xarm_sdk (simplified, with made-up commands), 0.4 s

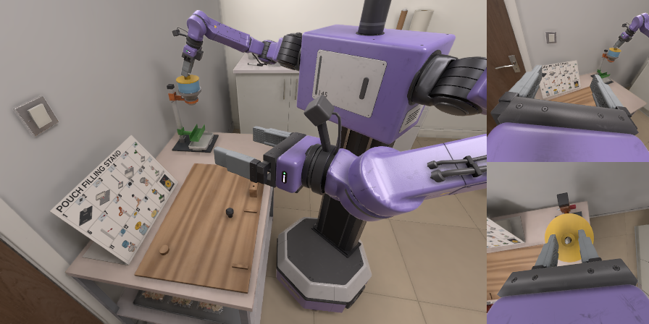R 293 -683 396, 30 -35 -89, -74 -67 2, 40. L 546 80 488, 27 -96 -7, -96 -26 -14, 94. Base. Camera 733 351 710, -45 -65 -62, -79 61 -6
right.set_servo_cartesian([292.9, -682.8, 396.3, 178.7, -27.3, -47.0])
right.set_gripper_position(362)
left.set_servo_cartesian([545.5, 79.8, 488.0, -116.9, -81.1, -137.8])
left.set_gripper_position(850)
base.move(0.0, 0.0, 0.0)

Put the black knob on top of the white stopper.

right.set_servo_cartesian([315.9, -615.9, 428.6, 174.5, -25.9, -41.6])
right.set_gripper_position(452)
left.set_servo_cartesian([545.4, 80.3, 488.0, -116.7, -81.1, -137.9])
